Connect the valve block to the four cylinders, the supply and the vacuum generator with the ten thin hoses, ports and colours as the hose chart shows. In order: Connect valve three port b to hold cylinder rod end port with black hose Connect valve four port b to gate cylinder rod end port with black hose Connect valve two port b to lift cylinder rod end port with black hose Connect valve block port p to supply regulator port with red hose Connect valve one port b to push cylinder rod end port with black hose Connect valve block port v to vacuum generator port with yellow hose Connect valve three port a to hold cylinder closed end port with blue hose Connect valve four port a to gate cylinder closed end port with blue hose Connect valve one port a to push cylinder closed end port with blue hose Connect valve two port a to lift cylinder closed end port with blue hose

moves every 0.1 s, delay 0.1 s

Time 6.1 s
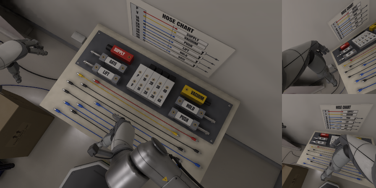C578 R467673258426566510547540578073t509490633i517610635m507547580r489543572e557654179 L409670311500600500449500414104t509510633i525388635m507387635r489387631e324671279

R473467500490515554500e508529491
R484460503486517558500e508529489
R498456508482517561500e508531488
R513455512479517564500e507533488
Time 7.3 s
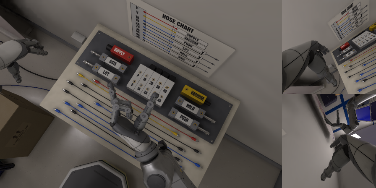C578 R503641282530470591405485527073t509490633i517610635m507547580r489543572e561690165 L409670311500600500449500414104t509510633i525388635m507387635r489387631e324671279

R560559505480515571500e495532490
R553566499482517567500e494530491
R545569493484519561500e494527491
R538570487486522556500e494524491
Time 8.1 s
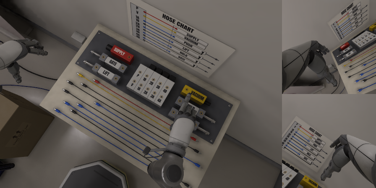C578 R540702275520579559544439567073t509490633i517610635m507547580r489543572e557711154 L409670311500600500449500414104t509510633i525388635m507387635r489387631e324671279

R510547475491522526500e495512495
R507539477492519521500e495510497
R504531480493516517500e496508498
R502524483494513512500e497506500
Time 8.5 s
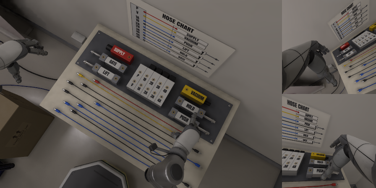C578 R544722265502589545580471553073t509490633i517610635m507547580r489543572e555716151 L409670311500600500449500414104t509510633i525388635m507387635r489387631e324671279

R502516487496509508500e498504500
R501508492498505505500e499502500
R500503496
R500500498499501500500
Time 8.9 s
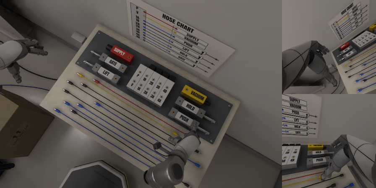C578 R544728261497591542588482544073t509490633i517610635m507547580r489543572e555717150 L409670311500600500449500414104t509510633i525388635m507387635r489387631e324671279

hold
hold
hold
hold
hold
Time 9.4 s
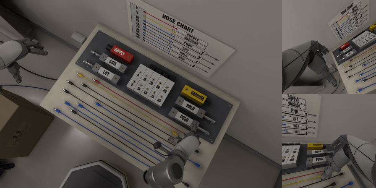C578 R544729260498591541588483544073t509490633i517610635m507547580r489543572e555717151 L409670311500600500449500414104t509510633i525388635m507387635r489387631e324671279

R500498498
hold
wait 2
Re495508502
R499499499e483526506
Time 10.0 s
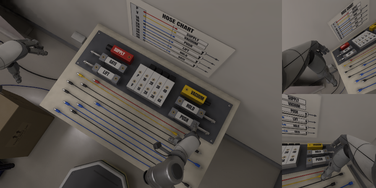C578 R544728260498591541588483544073t509490633i517610635m507547580r489543572e554718151 L409670311500600500449500414104t509510633i525388635m507387635r489387631e324671279

Re472539511
Re466542513
Re462540516
Re460537518
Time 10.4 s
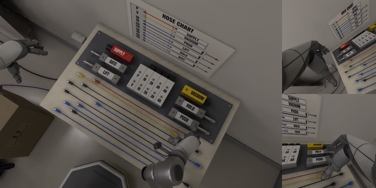C578 R544728260497591541588483544073t509490633i517610635m507547580r489543572e540735156 L409670311500600500449500414104t509510633i525388635m507387635r489387631e324671279

R500500498e458533520
Re456528521
Re454524523
Re453520525
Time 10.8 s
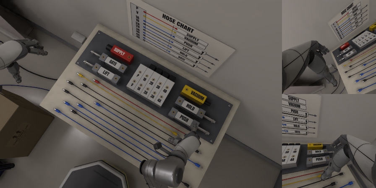C578 R544728260497591541588483544073t509490633i517610635m507547580r489543572e527746162 L409670311500600500449500414104t509510633i525388635m507387635r489387631e324671279

Re456515523
Re473507515
hold
hold
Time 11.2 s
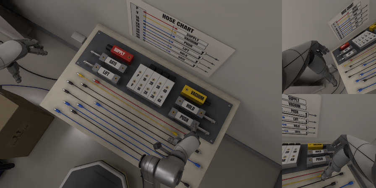C578 R544728260497591541588483544073t509490633i517610635m507547580r489543572e509752171 L409670311500600500449500414104t509510633i525388635m507387635r489387631e324671279

hold
Li499500500m500504500
Li497500500m499525496r499517501
Li494500500m499554477r499546491
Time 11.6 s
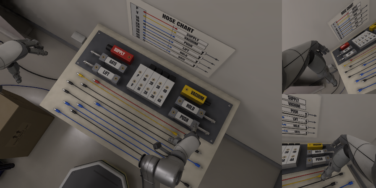C578 R544728260498591541588483544073t509490633i517610635m507547580r489543572e510752171 L409670311500600500449500414104t509510633i524387635m506391635r489387631e324671279

Li493500500m500556458r500565460
Lm501533455r501548443
Lm501512473r502520454
hold
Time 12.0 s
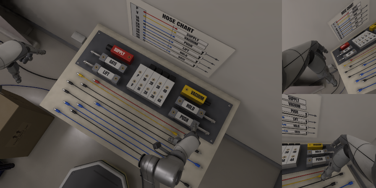C578 R544728260498591541588483544073t509490633i517610635m507547580r489543572e510752171 L409670311500600500449500414075t509510633i517388635m506450594r488455593e324671279

Lm500502494r500500494
hold
L502502500500499500500
L507510505500496498500m500500499
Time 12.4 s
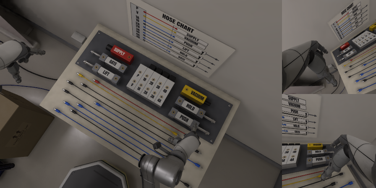C578 R544728260498591541588483544073t509490633i517610635m507547580r489543572e510752171 L409670311500600500449500414073t509510633i517389635m506453581r489457572e324672279

L516522513500492496500
L524536519500487494500
R501500499 L531548521501484491500e521540506
L536558520502483490500e526550504
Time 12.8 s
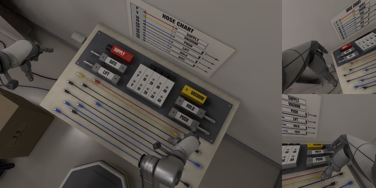C578 R544728260498591541588483544073t509490633i517610635m507547580r489543572e510752171 L416680317506600499460502409073t509510633i517389635m506453580r489457572e328678281

L539563514503483489500e527554500
L541565505504484488500e527555495
L540561496505486488500e526553491
L538554489506489488500e523549488
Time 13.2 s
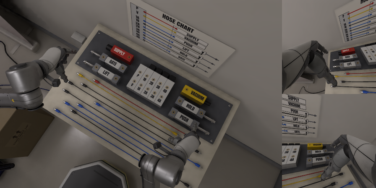C578 R544728260498591541588483544073t509490633i517610635m507547580r489543572e510752171 L435710324523597506487509401073t509510633i517389635m506453580r489457572e342706280

L533544485505492489500e520541487
L525532484504495491500e515531488
L516519487503497494500e510520491
L508509493
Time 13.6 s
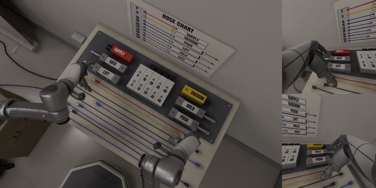C578 R544728260498591541588483544073t509490633i517610635m507547580r489543572e510752171 L448728319536592515500516401073t509510633i517389635m506453580r489457572e348719275

hold
hold
hold
hold
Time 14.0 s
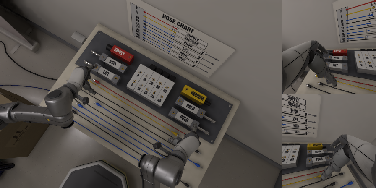C578 R544728260498591541588483544073t509490633i517610635m507547580r489543572e509752171 L450729318537592516501517401073t509510633i517389635m506453580r489457572e349720275

L499498498
L499497497
hold
hold
hold
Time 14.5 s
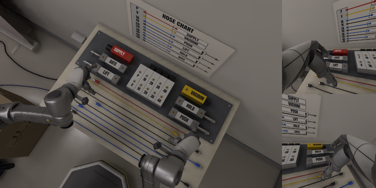C578 R544728260498591541588483544073t509490633i517610635m507547580r489543572e510752171 L449728318537592516501517401073t509510633i517389635m506453580r489457572e348720275

Le507512495
Le517529485
Le525538478
L501499499e530538476
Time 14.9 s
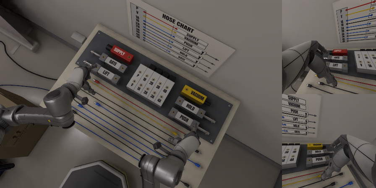C578 R544728260498591541588483544073t509490633i517610635m507547580r489543572e510752171 L449728318537591516500517401073t509510633i517389635m506453580r489457572e354730269

Le533536474
Le536533473
L500499499501499500500e538529472
Le540525471
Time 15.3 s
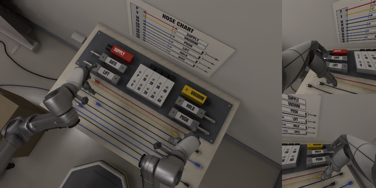C578 R544728260498591541588483544073t509490633i517610635m507547580r489543572e510752171 L450728318537591516500517401073t509510633i517389635m506453580r489457572e365741261

Le542521470
Le542516471
L500500498e530510480
Le512503492
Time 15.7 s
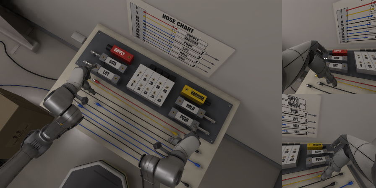C578 R544728260498591541588483544073t509490633i517610635m507547580r489543572e510752171 L450728318538591516501517401073t509510633i517389635m506453580r489457572e383751248

hold
hold
hold
R499500497497498498500t501504501i500498501 L497500498500502503500t500496501i499502501
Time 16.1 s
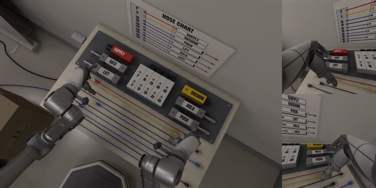C578 R544728260498591541588483544073t509490633i517610635m507547580r489543572e509752171 L450728318537591516501517402073t509510633i517389635m506453580r489457572e386752246

R498501495494496496500t501507501i499495501 L495501496501504507500t501493501i499505501
R496502493492494494500t501510500i499492500 L494502495502506510500t502490501i500508501
R495503492490492492500t502510500i500491500 L493503493502507512500t502490500i500510500
R495504492489492491500t501510500i500490500 L491504493502507513500t501491500i500510500
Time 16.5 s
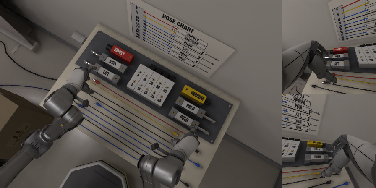C578 R543730258502595531583481552059t510499634i516603636m507547580r489543572e512751170 L447730316527595516492519402060t510501634i516397636m506453580r489457572e383751247

R495504492489493491500t501510500i500490500 L491504493503507514500t502491500i500509500
R495504491490493491500t502510500i500490500 L492504493503507513500t502490500i500509500
R495504491490492491500t502511500i500490500 L492504492504508513500t502490500i500509500
R495504491491492490500t502510500i500490500 L491504492505508513500t502491500i500509500
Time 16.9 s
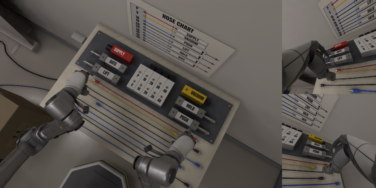C578 R542732253515598515573479566038t512513634i516588636m507547580r489543572e518749166 L442732313507598520475521405039t512487634i516411636m506453580r489457572e376749251

R495504491491492490500t502510500i500489500 L491504492505507512500t502491500i500510500
R495505490492493490500t501508500i500489500 L492505492505507512500t501492500i500511500
R494505491492493489500t501507500i500489499 L492505492505507512500t501493500i500511499
R495505491492493489500t501507500i500489499 L491505492506507512500t501493500i500511499
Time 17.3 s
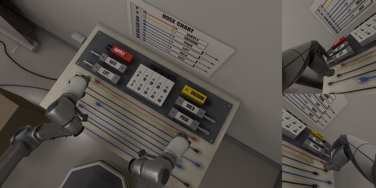C578 R540734249528596506562477575022t514523634i516576636m507547580r489543572e521749163 L439734311493596527463523410024t514478634i516422636m506453580r489457572e371749252

R495505491493493489500t501509500i500494500 L491505492506506511500t502491500i500506500
R495504491495494491500t501509500i500496500 L493504493506505509500t502490500i500504500
R496503493496496493500t500503500i500497500 L495503494505504507500t501496500i500505500
R498501496498498496500t500503500 L497502496t501497500i500504500
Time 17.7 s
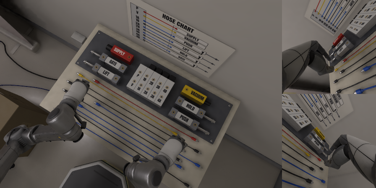C578 R539736245544590500550476583008t516533634i517568635m507547580r489543572e525748158 L435737308480590538451524416009t516467634i517431636m507453580r489457572e364748252

Rt500502499i501496499r500500499 L498500498500501501500t500498499i500503499
Rt500501500i500499500 Lt501493498i501507498m500500497r500499497
Lt500499500i499500500m500499500r501500500
Rt500504499i500496499m500500499r500500499 Lt500499500i500501500r501500500
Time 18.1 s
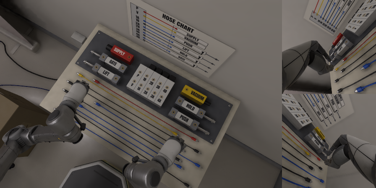C578 R539737245544590500550476583006t516534634i517566635m507547580r489543571e525748157 L434737308480590538450524417002t516463633i517437634m507453579r489456570e363748252

Rt500500501i500501500m500500501r500500501 Lt500496499i501504499m500500499r500500499
R505503499499500499500m500500501 L499503502500500502500t500501501i500498501m500500501r500500501
R514510498496501497500t500499501 L498510506501499505500t499500500i499500500m500500501r500500501e497497505
R523518496493501496500e512495491 L497518511501498508500t499503501i499496501
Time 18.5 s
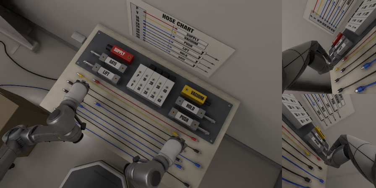C578 R540738245545589498550476584006t516534635i517566635m507547581r489543572e525748157 L434738309478590538449523417002t516463634i517436635m507453579r489457571e363748253

R531524495491502494500m500500499e514493487 L497524515501497511500
R535527495490502493500e513493488 L496527517501497512500
R536528494489502493500e512493489 L496528517502498513500
R532526494490501493500 L496525515502499512500
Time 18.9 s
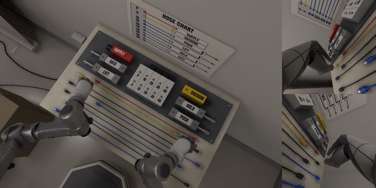C578 R555749243553583484550484585005t516535635i517566635m507547580r489543572e531746152 L432749316461584538450515415005t516465634i517434635m507453580r490457571e362747255

R526521496493500494500 L496520512501499509500
R517513497496500496500 L497513507501499506500
R507505497498500498500
L499500499
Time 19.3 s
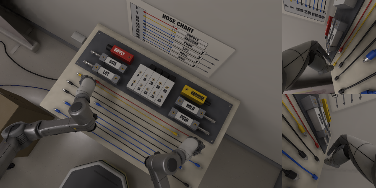C578 R565757241559577475550490586005t516535635i517566635m507547580r489543572e534744149 L430757321450577539450510414005t516465634i517434635m507453580r490457571e363746256

hold
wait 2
R499499500
hold
R499499500 L499500500
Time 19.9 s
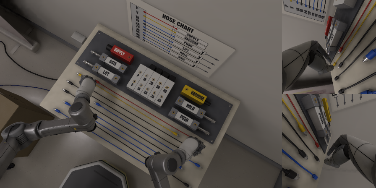C578 R565757241559577475550490586005t516535635i517566635m507547580r489543572e534744149 L430757321450577539450511414005t516465634i517434635m507453580r490457571e363746256

R499499500
hold
hold
R501503498497500498500 L497503500500500504500
R504509497493501496500 L495509502500500508500
